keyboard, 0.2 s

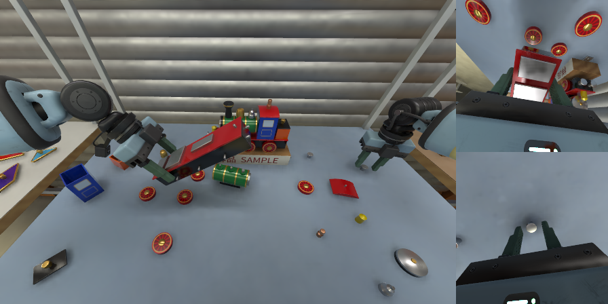R 483 421 380, 1 100 0, 93 -1 -36, 40. L -141 312 281, 57 82 -4, 6 0 100, 67. Base. Camera 447, 0 69 73, 100 0 0

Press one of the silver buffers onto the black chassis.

R> f5 L> x10
